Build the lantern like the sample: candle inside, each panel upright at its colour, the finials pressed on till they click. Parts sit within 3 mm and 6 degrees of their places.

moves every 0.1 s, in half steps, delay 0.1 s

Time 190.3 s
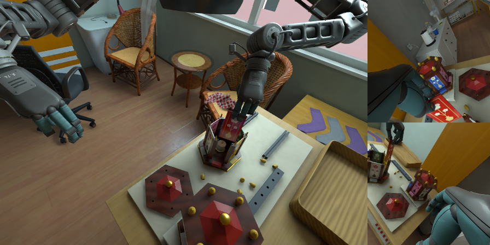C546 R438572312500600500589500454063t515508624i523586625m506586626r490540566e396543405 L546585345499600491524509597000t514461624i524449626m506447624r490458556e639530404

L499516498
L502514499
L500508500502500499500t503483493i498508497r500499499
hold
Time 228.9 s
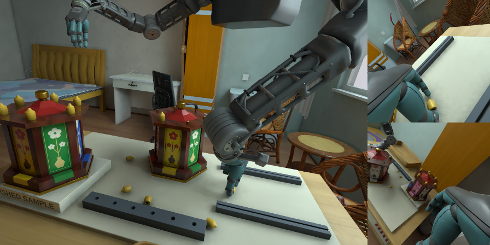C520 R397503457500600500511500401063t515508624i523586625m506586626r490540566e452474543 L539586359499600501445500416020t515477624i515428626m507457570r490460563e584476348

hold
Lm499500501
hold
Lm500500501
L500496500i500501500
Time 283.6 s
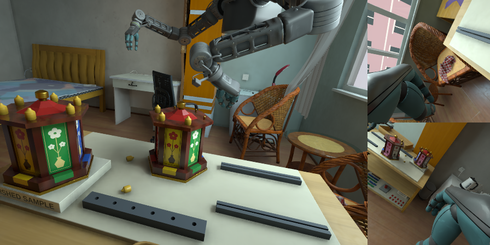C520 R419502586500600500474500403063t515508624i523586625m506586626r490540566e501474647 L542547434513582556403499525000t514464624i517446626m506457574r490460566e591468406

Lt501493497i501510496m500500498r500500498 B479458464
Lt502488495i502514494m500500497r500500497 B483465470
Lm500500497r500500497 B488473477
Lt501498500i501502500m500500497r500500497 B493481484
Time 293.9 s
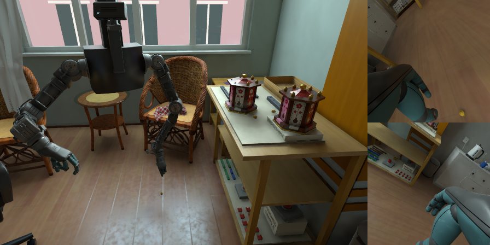C528 R378658436500600500600500492063t515508624i523586625m506586626r490540566e304628506 L458792587506599510467493594014t515474625i515432626m506456574r490460566e487662614

R500506500 Le498506499
hold
hold
hold
R500502500
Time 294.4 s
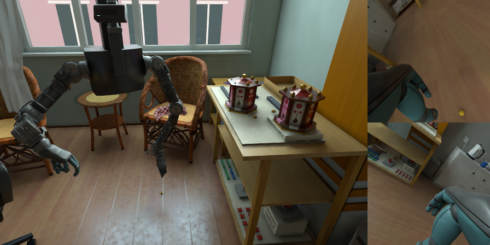C528 R378659436500600500600500492063t515508624i523586625m506586626r490540566e304630506 L458794587506599510467493594014t515474625i515432626m506456574r490460566e487664614

R500506500 L500506500
R500516500e500516500 L500516500e498518499
R500530500e500532500 L498530499e502532501
R500542500e500542500 L500542500e500542500
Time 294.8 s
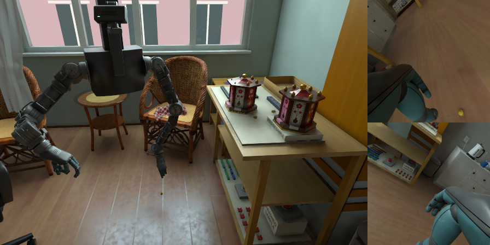C528 R378662436500600500600500492063t515508624i523586625m506586626r490540566e304631506 L458797587506599510467493594014t515474625i515432626m506456574r490460566e486665614

R500550500e499544502 L501550503e489546499
R500550500e499542502 L499550502e489546499
R500544500e500542500 L498544499e496542500
R500540500e500540500 L499540497e500540500
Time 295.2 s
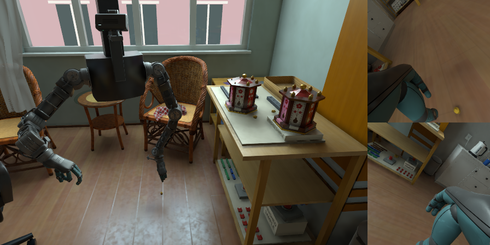C528 R378672436500600500600500492063t515508624i523586625m506586626r490540566e304641506 L458807587506599510467493594014t515474625i515432626m506456574r490460566e485675614

R500540500e500540500 L503540499e500540500
R500540500e500540500 L502540501e500540500
R500540500e500540500 L500540500e500540500
R500538500e500540500 L498538499e502540501
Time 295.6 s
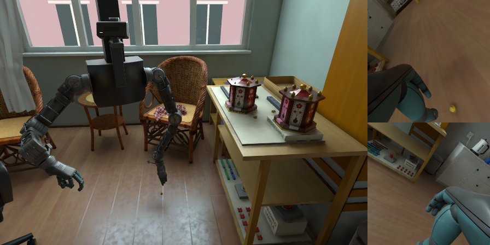C528 R379681436500600500600500492063t515508624i523586625m506586626r490540566e304649506 L458816587506599510467493594014t515474625i515432626m506456574r490460566e485683614

R500538500e500540500 L500538500e500540500
R500538500e500540500 L500538500e500540500
R500540500e500540500 L500540500e500540500
R500538500e500540500 L500538500e504540500
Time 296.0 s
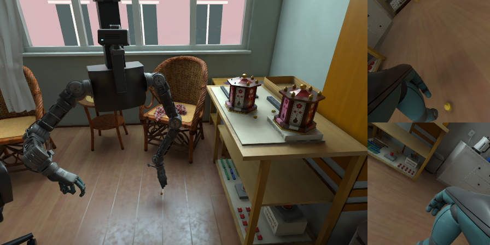C528 R378689436500600500600500492063t515508624i523586625m506586626r490540566e304658506 L458824587506599510467493594014t515474625i515432626m506456574r490460566e485692614

R500528500e499536497 L500528500e515536501
R500514500e499522497 L500514500e513520500
hold
hold
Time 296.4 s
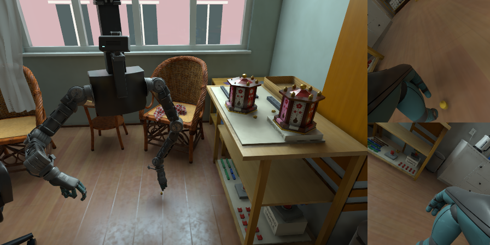C528 R378694436500600500600500492063t515508624i523586625m506586626r490540566e304665506 L458829587506599510467493594014t515474625i515432626m506456574r490460566e487699614

hold
hold
L498502499
L492508498499500497500
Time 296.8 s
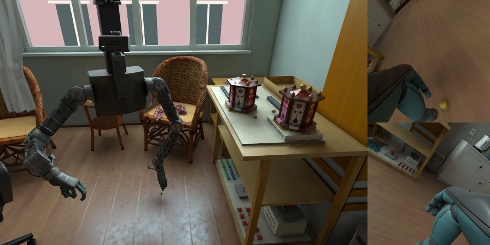C528 R378694436500600500600500492063t515508624i523586625m506586626r490540566e304665506 L458829587506599510467493594014t515474625i515432626m506456574r490460566e487699614

L484516497500500496500
L484518497
L493518497501500498500
L500518500
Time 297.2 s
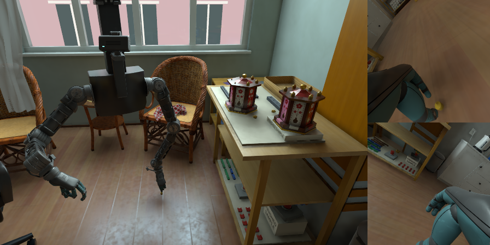C528 R378694436500600500600500492063t515508624i523586625m506586626r490540566e304665506 L455832586508599510467494594014t515474625i515432626m506456574r490460566e482701614

L504518502
L502520501
L500524500
L497524501
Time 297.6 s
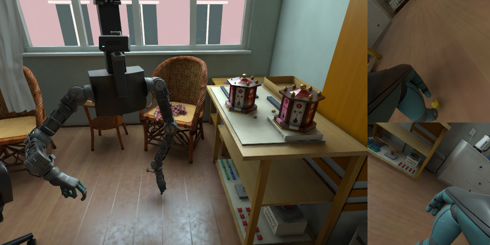C528 R379694436500600500600500492063t515508624i523586625m506586626r490540566e304665506 L456837587509599510467493594014t515474625i515432626m506456574r490460566e476703613

L497522501
L500512500
hold
L504500500
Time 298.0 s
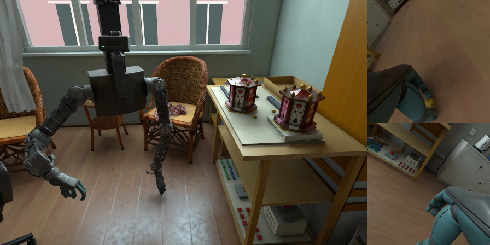C528 R378694436500600500600500492063t515508624i523586625m506586626r490540566e304665506 L455840587508599510467493594014t515474625i515432626m506456574r490460566e468705613

hold
Lt500494500i500505500
L500502500
L501502498t500494500i500505500
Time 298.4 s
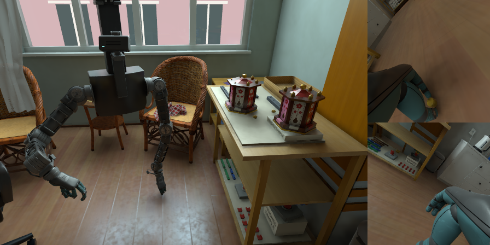C528 R378694436500600500600500492063t515508624i523586625m506586626r490540566e304665506 L456840587509599510467493594010t515471625i515435626m506456574r490460566e468705613

L501502498t500495500i501505500
Lt500499500i500503500
Lt500495498i500506498m500500499r500500499
Lt501489496i501511496m500500497r500500497
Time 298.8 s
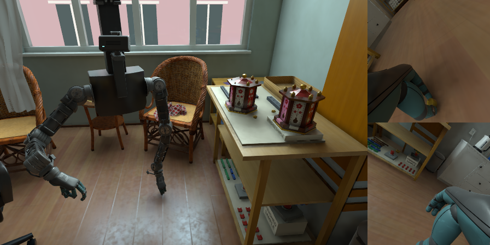C528 R378694436500600500600500492063t515508624i523586625m506586626r490540566e304665506 L456841586509599510467493594006t515468625i515438626m506456574r490460566e467705613

Lt501485495i502514495
Lm500500497r500500497
Lt501485495m500500497r500500497
Lt502485495m500500497
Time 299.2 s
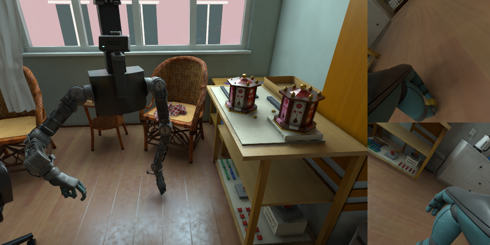C528 R378694436500600500600500492063t515508624i523586625m506586626r490540566e304665506 L456841586509599510467493594004t515467624i515439625m506456571r490460563e467705613

L500496500m500500497r500500497
L500492500
L502488501m500500497r500499497
L502482501
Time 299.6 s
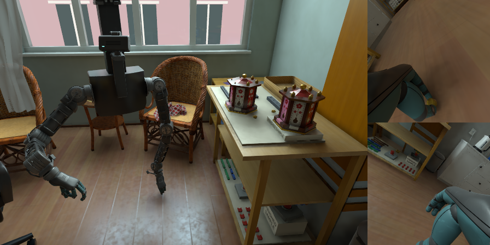C528 R378694436500600500600500492063t515508624i523586625m506586626r490540566e304665506 L456839586509599510467493594004t515466624i515439625m506456568r490460559e469704613

L502476501m500500497r500499498
L501470498
L501464498m500500497r500499499e551484500
L500460500e551482500
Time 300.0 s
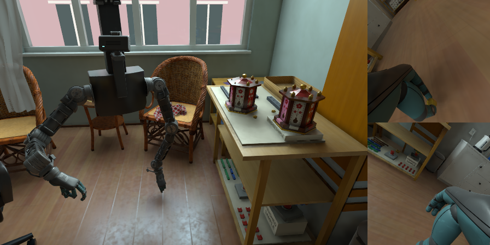C528 R378694436500600500600500492063t515508624i523586625m506586626r490540566e304665506 L456834586509599510467493594004t515466624i515439625m506456565r490459557e478702614

L500460500e546484502
L500466500m500499500r500499499
L500480500
hold
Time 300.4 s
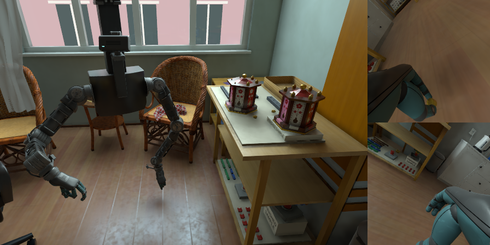C528 R379694436500600500600500492063t515508624i523586625m506586626r490540566e304665506 L456826586509599510467493594004t515466624i515439625m507455563r490457556e488698614

hold
hold
hold
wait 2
L499500502
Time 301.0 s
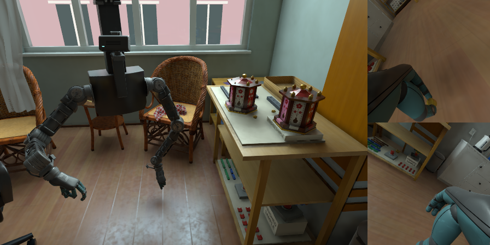C528 R378694436500600500600500492063t515508624i523586625m506586626r490540566e304665506 L456826586509599510467493594004t515466624i515439625m507455563r490457556e489698614

hold
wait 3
R500496500 L500498500
R500490500e500490500 L500492500e498492499
R500484500e500482500 L501484498e498484499
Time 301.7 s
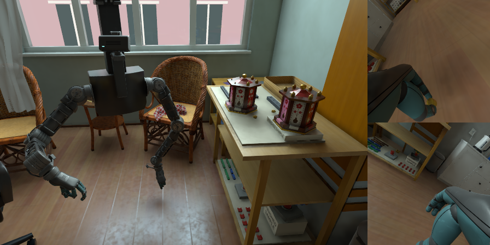C528 R378694436500600500600500492063t515508624i523586625m506586626r490540566e304665506 L456825587509599510467493594004t515466624i515439625m507455563r490457556e489698615

R500478500e500476500 L501478498e498476499
R500474500e500472500 L500472500e498472499
R500466500e500464500 L500464500e498466499
R500460500e500460500 L500460500e500460500
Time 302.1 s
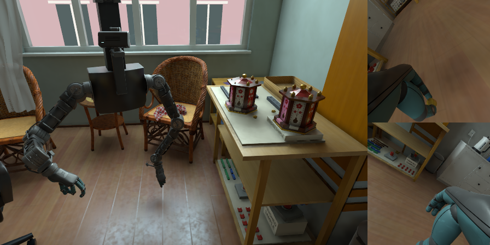C528 R378688436500600500600500492063t515508624i523586625m506586626r490540566e304660506 L456820587509599510467493594004t515466624i515439625m507455563r490457556e489693614

R500454500e501458498 L500454500e504458502
R500448500e501456498 L500448500e508454502
R500448500e501454498 L500450500e506454501
R500454500e501456498 L500454500e502456501
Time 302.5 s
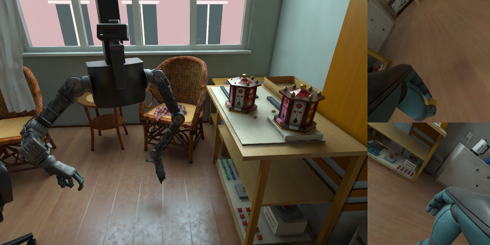C528 R378678436500600500600500492063t515508624i523586625m506586626r490540566e304651506 L456809587509599510467493594004t515466624i515439625m507455563r490457556e490684615

R500460500e500458500 L500458500e498458499
R500458500e500456500 L500458500t503486496i502514495e500458500
R500458500e500458500 L500458500e500458500
R500456500e500458500 L500458500e500458500
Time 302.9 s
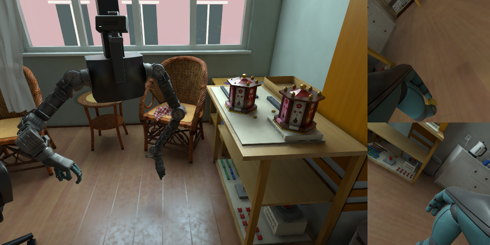C528 R378668436500600500600500492063t515508624i523586625m506586626r490540566e304641506 L456799587509599510467493594004t516467624i515439625m507455563r490457556e491674615

R500460500e500458500 L500460500e498460499
R500460500e500458500 L500458500e500460500
R500460500e500460500 L500460500e498460499
R500458500e500458500 L500458500e500458500
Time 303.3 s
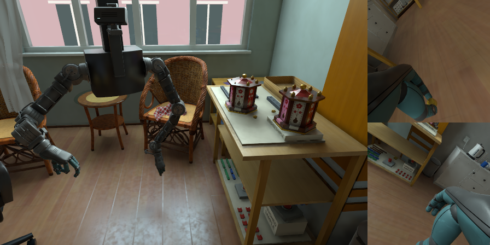C528 R378659436500600500600500492063t515508624i523586625m506586626r490540566e304632506 L456790587509599510467493594005t516467624i515439625m507455563r490457556e491665615

R500460500e500458500 L500458500e497460501
R500458500e500458500 L500456500e500458500
R500458500e500458500 L500458500e498458499
R500456500e500456500 L500456500e500458500
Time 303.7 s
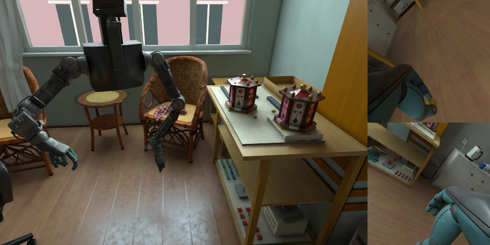C528 R378650436500600500600500492063t515508624i523586625m506586626r490540566e304623506 L456781587509599510467493594005t516467624i515439625m507455563r490457556e491656615

R500458500e500458500 L500458500e497458501
R500456500e500456500 L500456500e500458500
R500458500e500458500 L500458500t500486495e498458499
R500460500e500458500 L500460500e496460498
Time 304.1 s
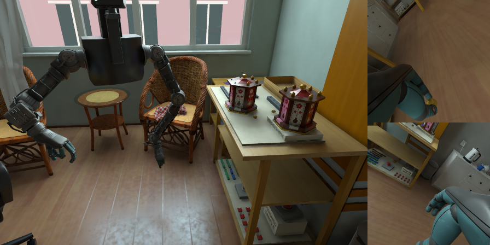C528 R378640436500600500600500492063t515508624i523586625m506586626r490540566e304614506 L456771587509599510467493594005t516467624i515439625m507455563r490457556e491646615

R500458500e500458500 L500458500e498458499
R500454500e500456500 L500456500e502456501
R500456500e500456500 L500458500e500458500
R500458500e500458500 L500458500e500458500
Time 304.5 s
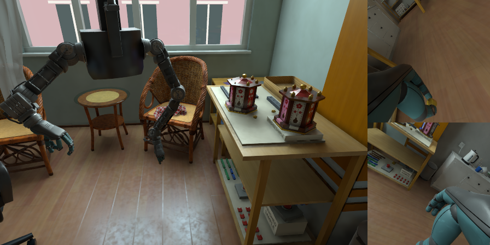C528 R378631436500600500600500492063t515508624i523586625m506586626r490540566e304604506 L456762587509599510467493594005t515467624i515439625m507455563r490457556e491637615

R500460500e500458500 L500460500e497460501
R500460500e500458500 L500460500e498460499
R500460500e500460500 L500458500e500460500
R500458500e500460500 L501458498e500458500
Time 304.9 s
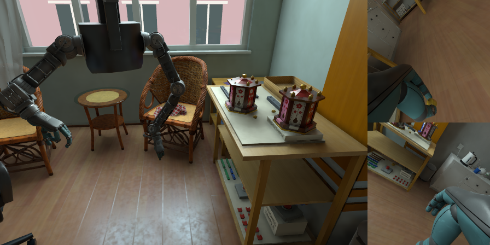C528 R378622436500600500600500492063t515508624i523586625m506586626r490540566e304595506 L456753587509599510467493594005t515467624i515439625m507455563r490457556e490628615

R500456500e500458500 L500456500e500458500
R500458500e500458500 L500458500e498458499
R500460500e500458500 L500458500e498458499
R500458500e500456500 L500458500e500458500
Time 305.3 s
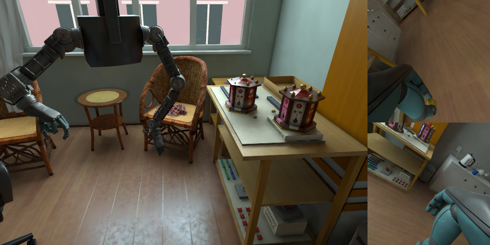C528 R378613436500600500600500492063t515508624i523586625m506586626r490540566e304586506 L456744586509599510467493594005t515467624i515439625m507455563r490457556e490619615

R500456500e500456500 L500456500e500458500
R500456500e500456500 L500456500e500458500
R500456500e500458500 L500456500e500458500
R500460500e500458500 L500460500e497460501
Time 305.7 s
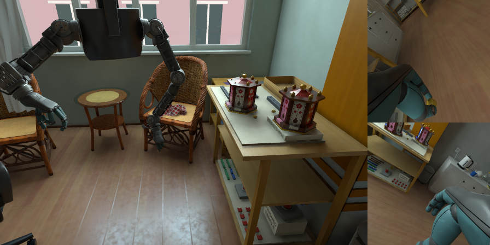C528 R378603436500600500600500492063t515508624i523586625m506586626r490540566e304576506 L456735586509599510467493594005t515467624i515439625m507455563r490457556e490609615

R500464500e500460500 L500466500e494462499
R500472500e499462502 L500472500e488466497
R500478500e501472503 L500476500e492472498
R500484500e500482500 L500482500e497482501
